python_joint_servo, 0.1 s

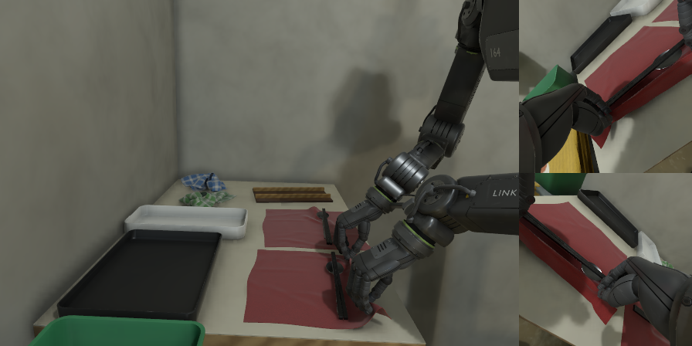R joints 5 18 -58 99 -20 -67 68, 372 -26 25, 1 3 -100, 100 -2 1, 0, tips 13 37 103, 18 46 105, 3 44 104, -10 40 102, -23 42 92. L joints 15 44 -68 108 -6 -58 78, 373 153 28, -2 -4 -100, -100 1 2, 0, tips 14 -40 100, 18 -50 104, 3 -47 103, -10 -45 102, -23 -47 92. Torso joints 935. Base. Camera 529 714 373, 5 -97 -24, -100 -6 2
right.servo_j([0.087, 0.322, -1.010, 1.727, -0.342, -1.162, 1.181])
right.gripper.move(0.000)
right.move_thumb(0.013, 0.037, 0.103)
right.move_index(0.018, 0.046, 0.105)
right.move_middle(0.003, 0.044, 0.104)
right.move_ring(-0.010, 0.040, 0.102)
right.move_little(-0.023, 0.042, 0.092)
left.servo_j([0.254, 0.773, -1.191, 1.880, -0.101, -1.010, 1.363])
left.gripper.move(0.000)
left.move_thumb(0.014, -0.040, 0.100)
left.move_index(0.018, -0.050, 0.104)
left.move_middle(0.003, -0.047, 0.103)
left.move_ring(-0.010, -0.045, 0.102)
left.move_little(-0.023, -0.047, 0.092)
torso.move(0.935)
base.move(0.000, 0.000, 0.000)

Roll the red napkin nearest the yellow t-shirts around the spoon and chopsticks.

right.servo_j([0.105, 0.316, -1.001, 1.745, -0.294, -1.203, 1.145])
right.move_thumb(0.015, 0.053, 0.096)
right.move_index(0.017, 0.035, 0.101)
right.move_middle(0.004, 0.041, 0.103)
left.servo_j([0.282, 0.780, -1.189, 1.896, -0.043, -1.030, 1.324])
left.move_thumb(0.015, -0.049, 0.096)
left.move_index(0.017, -0.041, 0.101)
left.move_middle(0.003, -0.045, 0.102)
